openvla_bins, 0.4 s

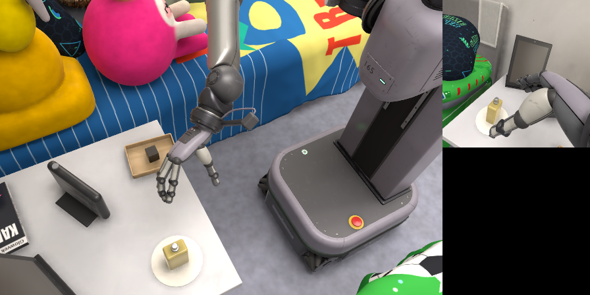R -54 77 727, 10 94 33, -86 25 -44, 81, tips 13 -11 103, 18 88 105, 3 90 106, -11 90 102. Camera 835, 3 -54 -84

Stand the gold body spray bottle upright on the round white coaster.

done
